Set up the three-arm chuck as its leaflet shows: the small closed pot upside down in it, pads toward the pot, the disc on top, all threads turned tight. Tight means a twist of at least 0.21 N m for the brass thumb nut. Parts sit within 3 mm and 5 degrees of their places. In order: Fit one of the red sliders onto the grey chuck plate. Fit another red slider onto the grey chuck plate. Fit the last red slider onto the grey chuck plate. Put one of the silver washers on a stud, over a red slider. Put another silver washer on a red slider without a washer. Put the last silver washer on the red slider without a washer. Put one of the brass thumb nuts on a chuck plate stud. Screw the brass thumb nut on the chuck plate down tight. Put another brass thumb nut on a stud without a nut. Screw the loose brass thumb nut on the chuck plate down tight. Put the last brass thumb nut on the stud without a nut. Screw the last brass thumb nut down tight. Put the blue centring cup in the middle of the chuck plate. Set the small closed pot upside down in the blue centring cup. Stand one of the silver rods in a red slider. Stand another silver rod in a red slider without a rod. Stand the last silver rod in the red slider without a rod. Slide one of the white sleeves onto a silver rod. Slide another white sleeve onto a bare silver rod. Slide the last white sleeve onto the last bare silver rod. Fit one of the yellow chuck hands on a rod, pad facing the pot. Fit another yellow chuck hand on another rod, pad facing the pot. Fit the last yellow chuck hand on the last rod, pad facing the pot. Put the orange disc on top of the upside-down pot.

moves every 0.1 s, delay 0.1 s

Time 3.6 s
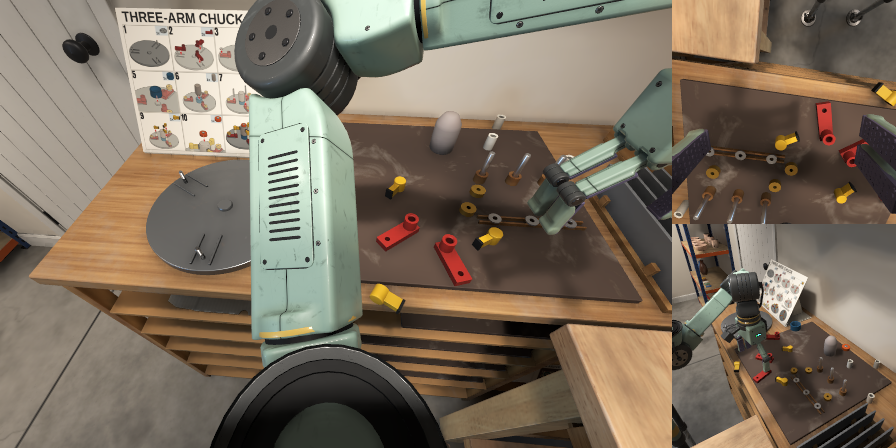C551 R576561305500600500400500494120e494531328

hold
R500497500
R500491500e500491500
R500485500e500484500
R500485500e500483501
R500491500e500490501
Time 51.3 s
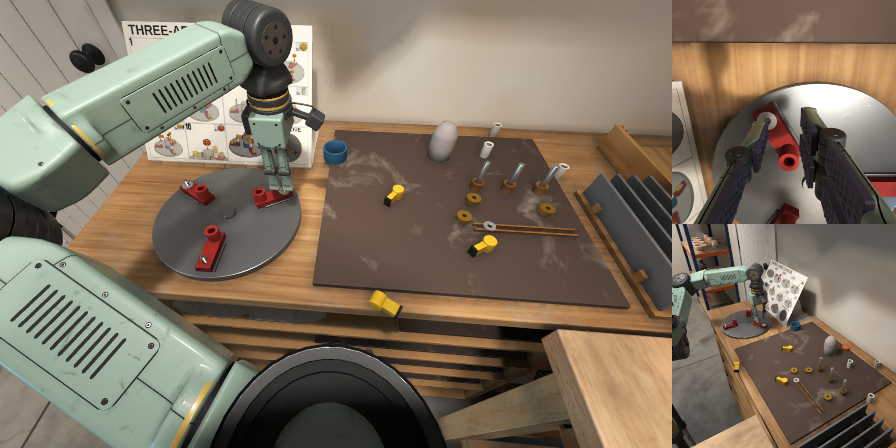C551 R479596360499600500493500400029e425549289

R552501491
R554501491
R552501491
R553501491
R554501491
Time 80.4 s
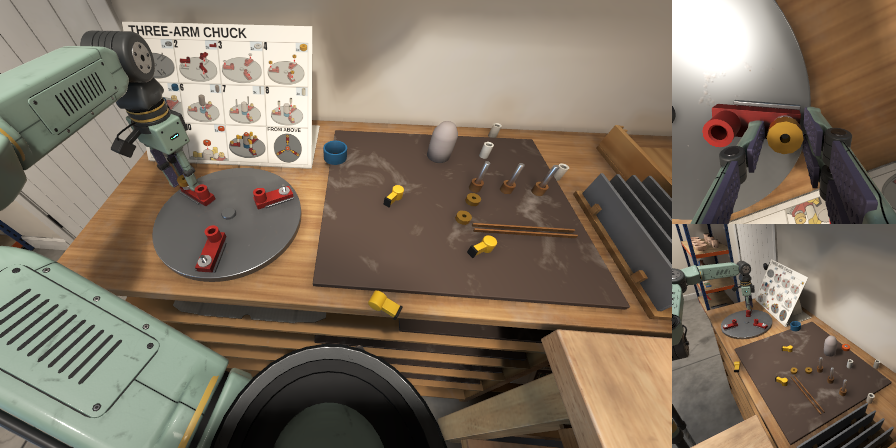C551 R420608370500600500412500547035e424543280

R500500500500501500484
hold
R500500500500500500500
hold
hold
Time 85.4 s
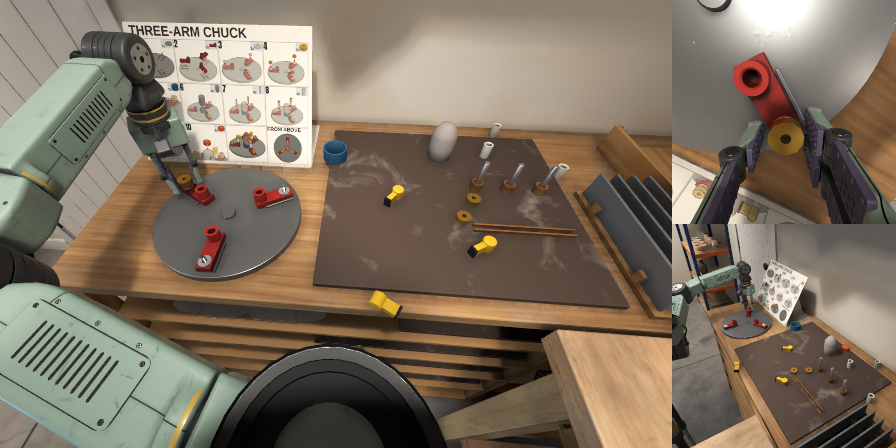C551 R420608370500600500417500444036e419562281

R499500500500446500500
R500500500500446500500
R500500500501446500500
R500500500501446500500
R499500500500446499500
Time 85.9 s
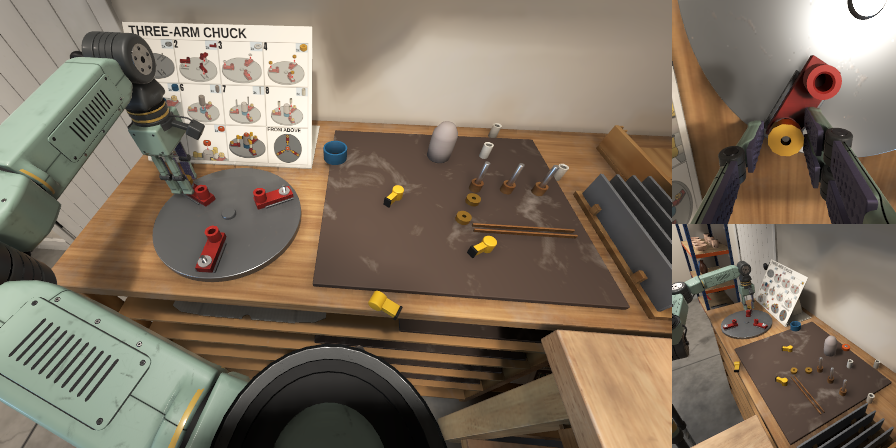C551 R420608370500600500504500400036e419561281

R500500500500445499500
R500500500500447500500
R500499499500447500500
R500499500500445500500
R499500500500445500500
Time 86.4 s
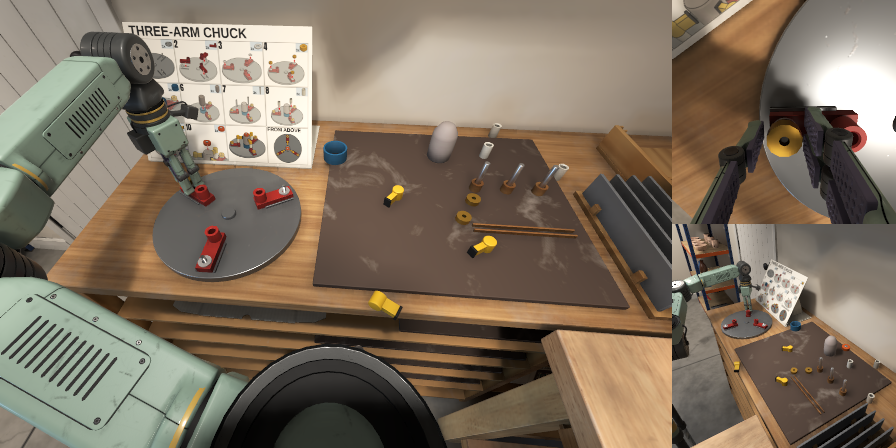C551 R420608370500600500587500451036e419558281

R500500500500446500500
R500500499500446500500
R500500500500446500500
R500499500500445500500
R500500500500445500500
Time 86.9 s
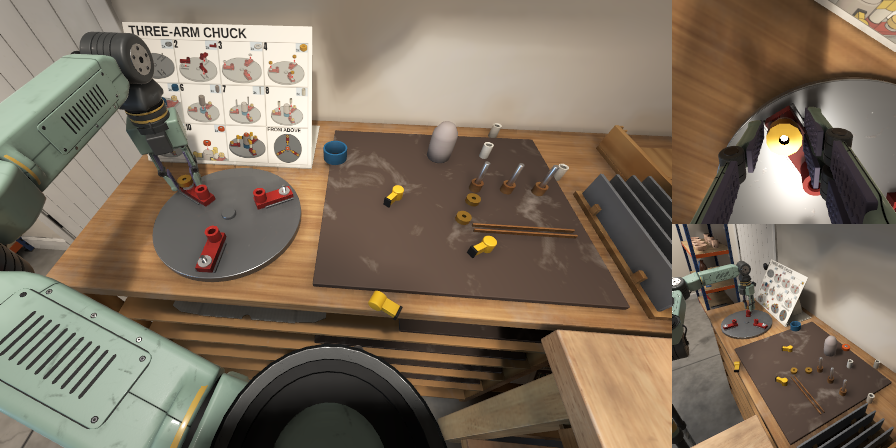C551 R420608370500600500587500550036e420554280

R500500500500445500500
R501500500500446500500
R500500500500446500500
R500499500500446500500
R500500500500446500500
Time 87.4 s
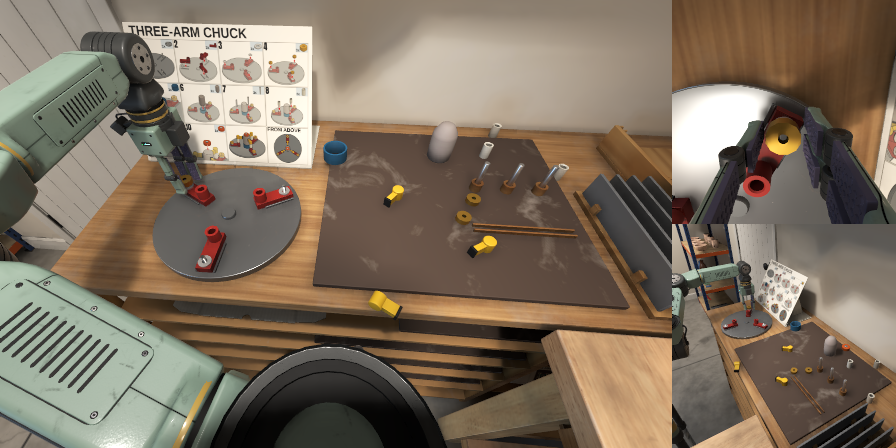C551 R420608370500600500502500600036e421549280

R501500500500446500500e503493499
R500500500500449500500
R500499500500454500500
R500499500500466500500
R501500500501484500500
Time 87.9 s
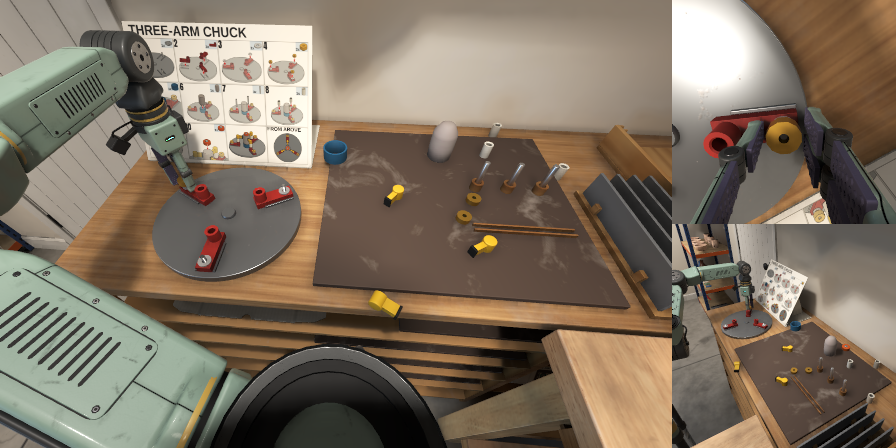C551 R420607370500600500419500559036e423544280

hold
hold
R499500500500501500483
hold
R500500500
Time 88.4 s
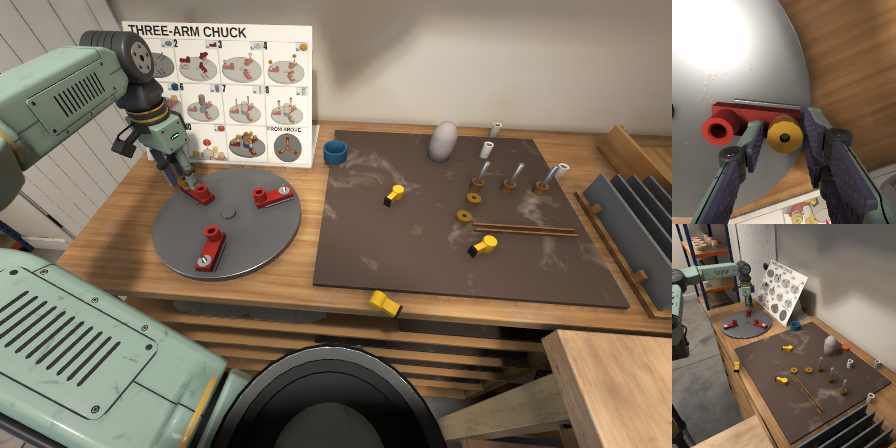C551 R420607370500600500412500547036e424544280

hold
hold
hold
hold
hold
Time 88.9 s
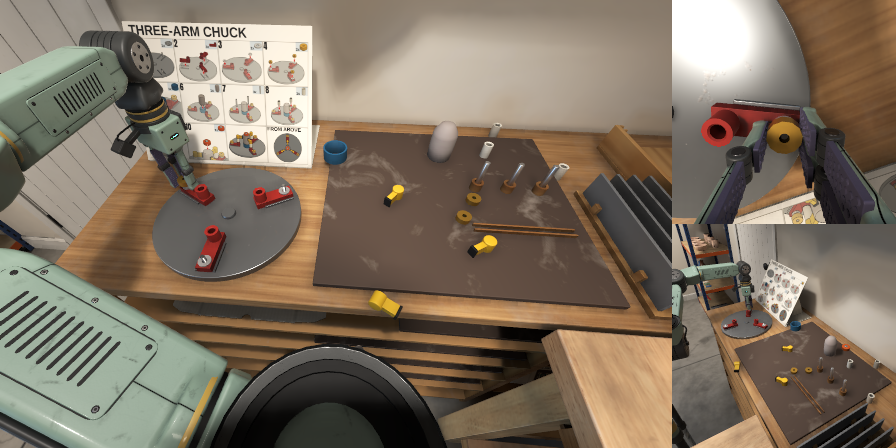C551 R420607370500600500412500547028e424544280

R500500500500509500500
R500500500500525500500
R500500500500539500500
R500500500500548500500
R500500500500554500500
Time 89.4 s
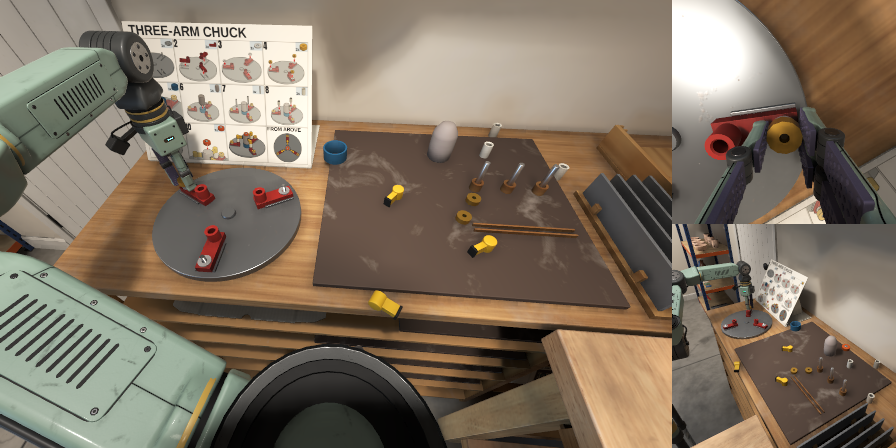C551 R420607370500600500432500573027e423545280

R499500500500555500500
R499500500500555500500
R499500500500555501500
R499500501500555501500
R499500501500556500500
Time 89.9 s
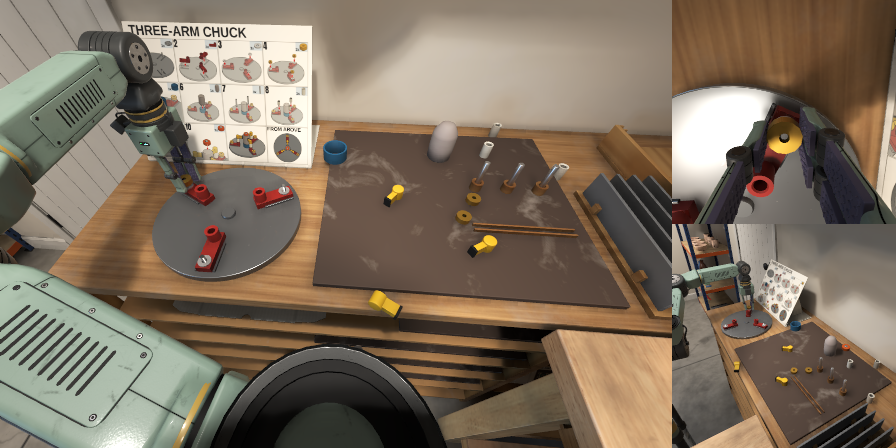C551 R420608370500600500526500596027e421551279

R499500501500555500500
R499500501500554500500
R500500501500554500500
R500500501500556500500
R500500501500555500500
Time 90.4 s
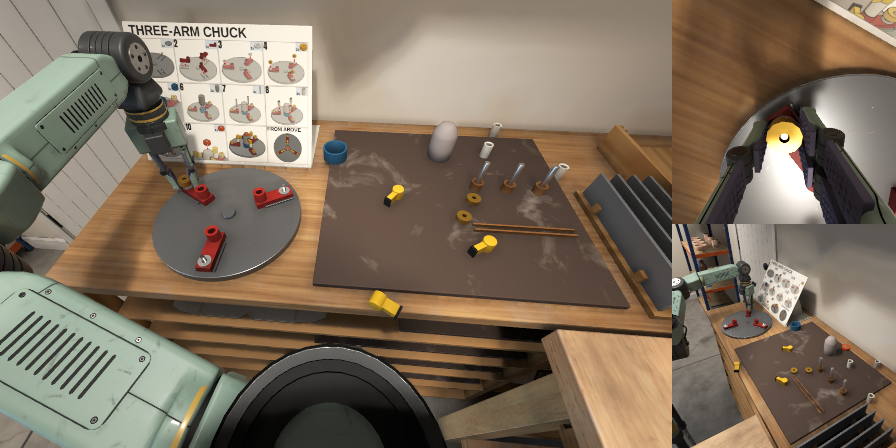C551 R420608370500600500596500526027e420555280

R500500501500554500500
R500500501501554500500
R500500501501554500500
R501500501500556500500
R501500501500555500500
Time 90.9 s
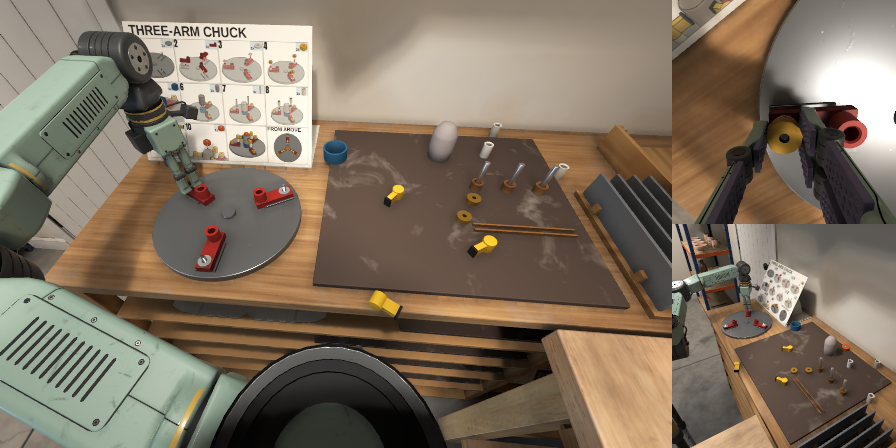C551 R420608370500600500565500424027e419559281

R501500501500554500500
R501500501500555500500
R501500501500555500500
R501500501500555500500
R501500500500555500500
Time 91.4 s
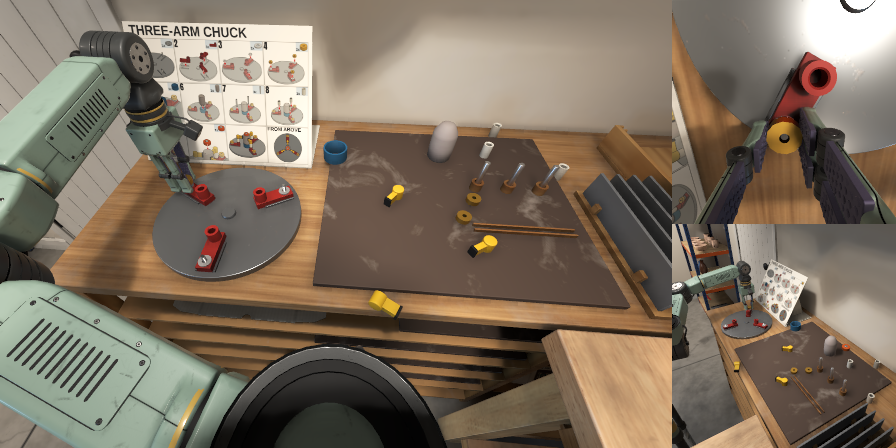C551 R420608370500600500479500402027e419561281

R501500500500554500500
R501500500500552500500
R501500500500546500500
R501500500500533500500
R501500500500516500500
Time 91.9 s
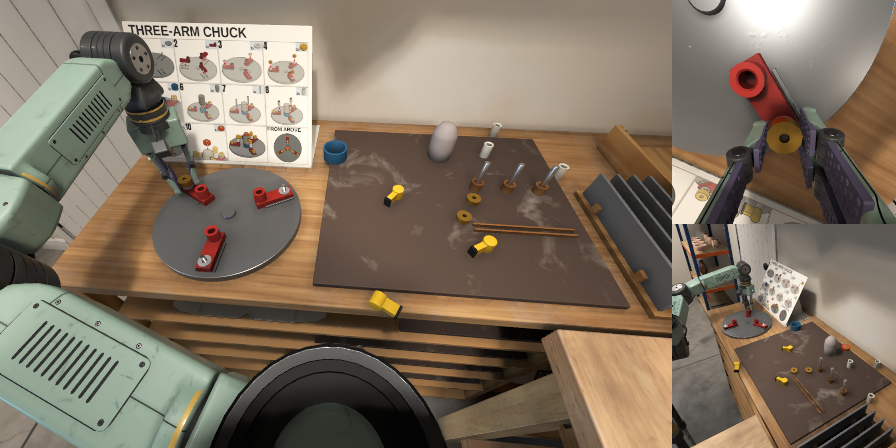C551 R420608370500600500408500462027e419563281

hold
hold
R500500500500500500510
R500500500500500500508
hold
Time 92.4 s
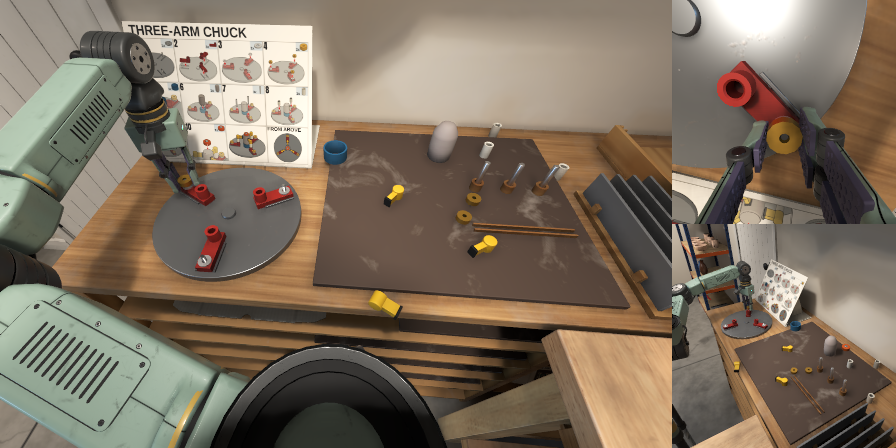C551 R420608370500600500403500476027e419563282

hold
R500500500500497500500
R500500500500483500500
R500500500500467500500
R500500500500454500500
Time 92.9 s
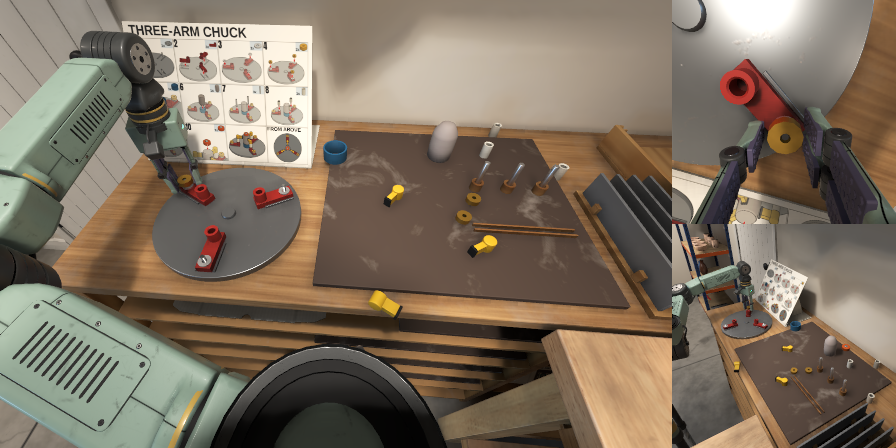C551 R420608370500600500406500466036e419563282

R500500500500448500500
R499500500500445500500e500500500
R499500500500446500500
R500500500501445500500
R500500500501446500500
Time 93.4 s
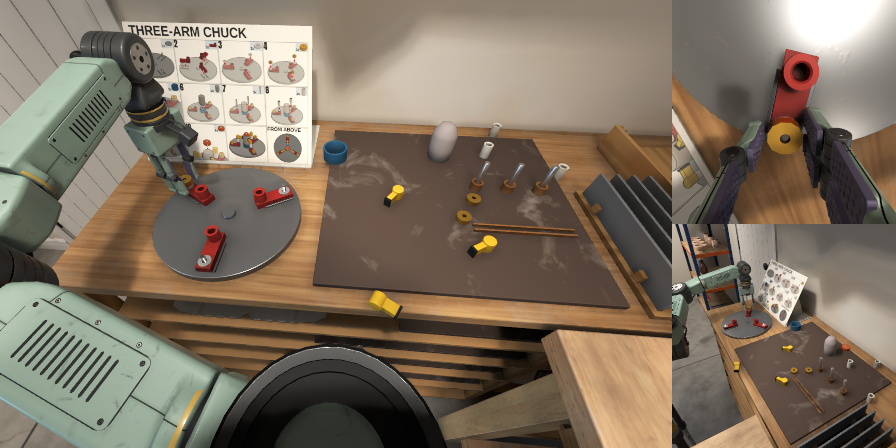C551 R420608370500600500473500404036e419562282

R500499500500445500500
R500500500500446499500
R500500500500446500500
R499500500500445500500
R500499500500445500500
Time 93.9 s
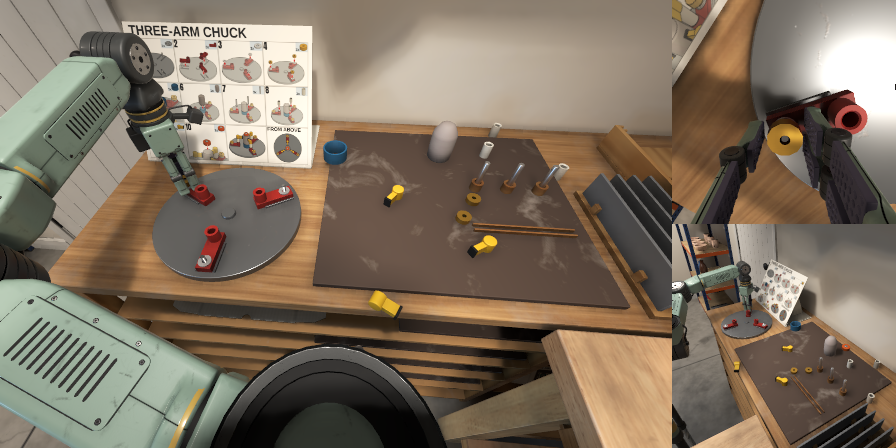C551 R420608370500600500568500427036e419559281

R500500499500445500500
R500500500500445500500
R500500500500445500500
R500500500500445500500
R500500499500445500500
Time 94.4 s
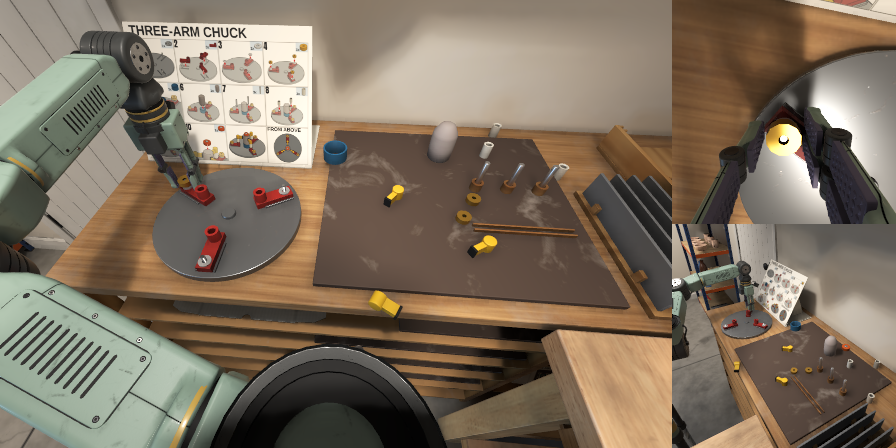C551 R420608370500600500598500520036e420556281

R500499500501446500500
R500500500500445500500
R500500500500445500500
R501500500500446500500
R500499499500446500500
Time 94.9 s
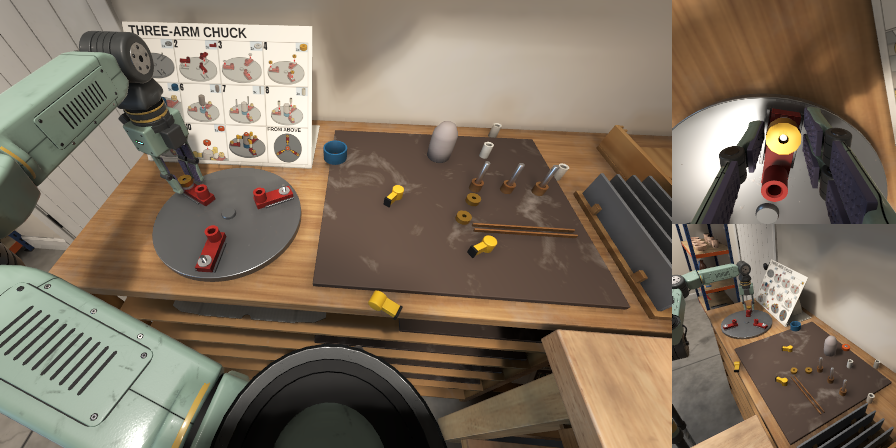C551 R420608370500600500532500595036e421551280

R500499500500446500500e502494499
R500500500500445500500
R501500500500447500500
R500500500500452500500
R500500501500459500500
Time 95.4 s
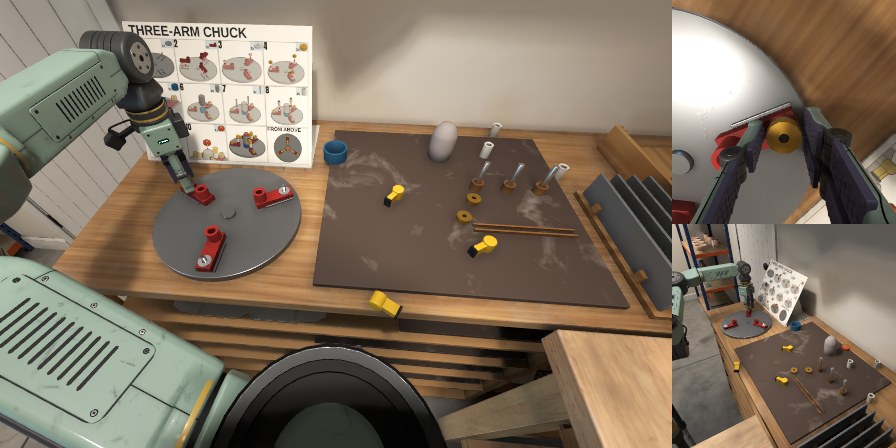C551 R420608370500600500436500577036e422547280

R500500500500475500500
hold
hold
R500500500500500500484
hold
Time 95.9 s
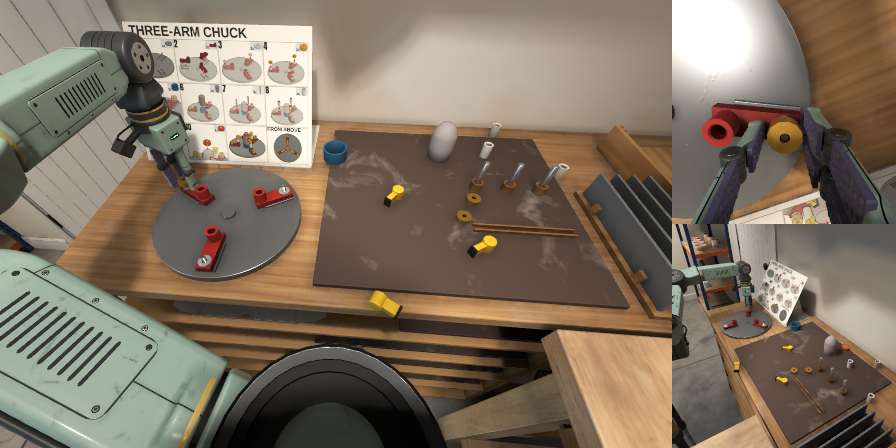C551 R420608370500600500412500547036e423544280

hold
hold
hold
hold
hold
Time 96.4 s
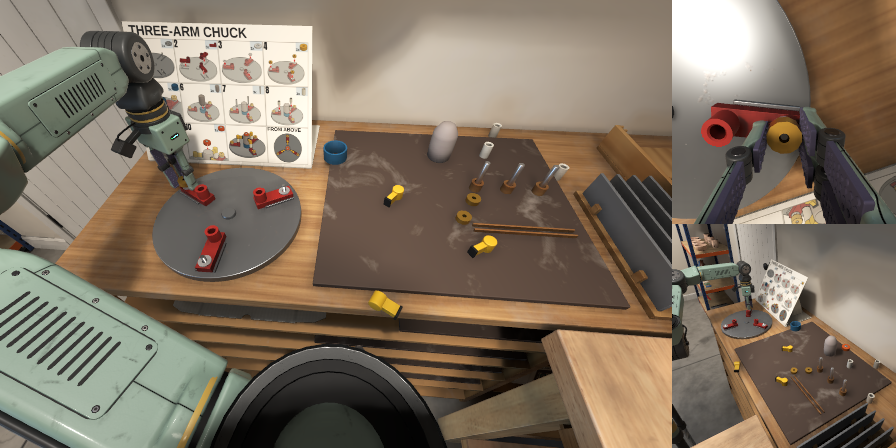C551 R420608370500600500412500547028e423544280

hold
R500500500500503500500
R500500500500517500500
R500500500500533500500
R500500500500545500500
